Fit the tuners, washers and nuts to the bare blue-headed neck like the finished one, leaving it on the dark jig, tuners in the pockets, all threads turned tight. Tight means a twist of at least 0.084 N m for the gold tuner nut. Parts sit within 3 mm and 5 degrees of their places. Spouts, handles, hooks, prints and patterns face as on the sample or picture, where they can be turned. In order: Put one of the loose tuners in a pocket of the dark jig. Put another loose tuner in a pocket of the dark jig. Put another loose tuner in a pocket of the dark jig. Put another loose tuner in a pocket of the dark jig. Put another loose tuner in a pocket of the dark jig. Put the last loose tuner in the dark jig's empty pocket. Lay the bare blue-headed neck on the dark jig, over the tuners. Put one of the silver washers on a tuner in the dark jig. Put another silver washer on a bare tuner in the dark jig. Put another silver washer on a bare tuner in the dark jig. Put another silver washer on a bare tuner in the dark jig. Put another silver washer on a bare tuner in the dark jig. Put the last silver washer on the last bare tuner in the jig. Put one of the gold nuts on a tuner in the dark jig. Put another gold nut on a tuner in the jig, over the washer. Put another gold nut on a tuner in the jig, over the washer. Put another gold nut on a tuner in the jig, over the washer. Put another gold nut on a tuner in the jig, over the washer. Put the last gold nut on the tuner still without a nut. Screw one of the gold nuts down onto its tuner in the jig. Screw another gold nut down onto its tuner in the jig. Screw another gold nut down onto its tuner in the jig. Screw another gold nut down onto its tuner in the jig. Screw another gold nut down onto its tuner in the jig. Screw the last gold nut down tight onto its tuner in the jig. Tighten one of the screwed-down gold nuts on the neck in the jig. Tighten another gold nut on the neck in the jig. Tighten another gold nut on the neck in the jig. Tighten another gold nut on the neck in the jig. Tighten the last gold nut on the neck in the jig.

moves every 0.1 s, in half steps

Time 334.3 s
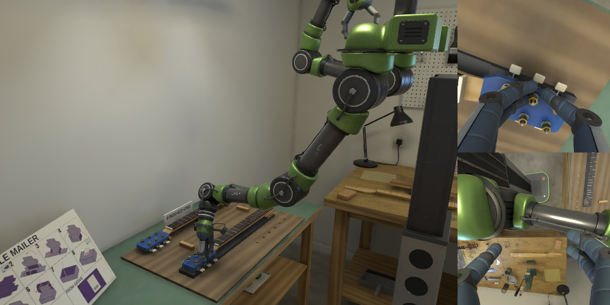C516 R628481611512598487417517554090t500446646i512553647m488553647e586509649 L481686549502600500459501409008t500518646i512496645m488488646e551604516

L486500502501668506500
L485498507502668504500
L487498511505666504500
L490496510504654505500m500502500
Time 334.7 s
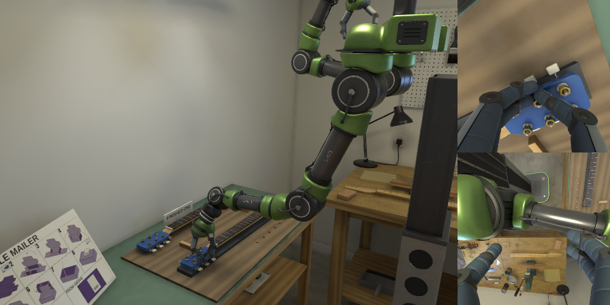C516 R626481611512598487417517554090t500446646i512553647m488553647e586510649 L479687550503600499403503475000t500509643i512496645m488494645e562612507

L498496503504642505500t500499500
L500498503504614505500t500501501i500499500m500499501
L499500504504570505500t500504502i500496501m500495502
L500498507505524504500t500506502i500491501m500491502
